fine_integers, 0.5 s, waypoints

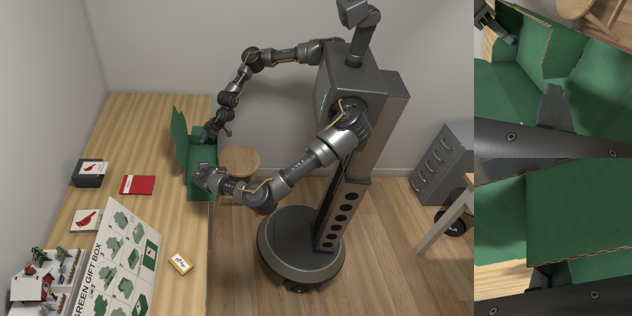R 644 -137 836, 57 8 -82, -14 99 0, 2. L 597 107 866, 21 -76 -62, -17 60 -78, 0. Base. Camera 399 1097 1976, 3 -70 -71, -99 -10 5
64417,-13669,83641,-1743,25266,534,245,59669,10696,86614,-3802,27015,-13098,0,0,0,0

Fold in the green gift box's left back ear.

64407,-13664,83637,-1738,25265,531,0,66427,19394,86318,-5911,25995,-12679,44,9,0,3
